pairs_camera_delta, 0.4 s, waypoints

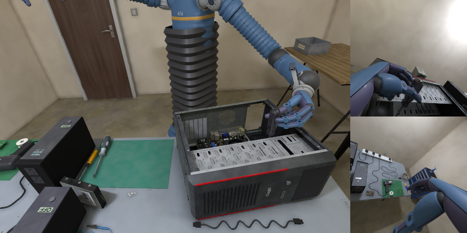R -558 -503 805, 10 83 55, -76 42 -50, 116, tips 15 -27 139, 23 111 142, 6 111 142, -11 112 137. L 322 6 598, -88 47 -1, -25 -46 85, 29, tips 15 -19 145, 24 -63 142, 6 -62 141, -10 -36 58. Camera 598, -9 -83 -55

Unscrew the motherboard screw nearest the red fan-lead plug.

R: position x=+1 y=+1 z=-1 | L: position x=-2 y=+3 z=+3 rotation rx=-1.5 ry=-12.8 rz=-8.6 grip=-15 thumb thumb_x=+0 thumb_y=-20 thumb_z=+0 index index_x=-2 index_y=+11 index_z=-4 middle middle_x=-1 middle_y=+10 middle_z=-4 ring ring_x=+0 ring_y=+0 ring_z=+0
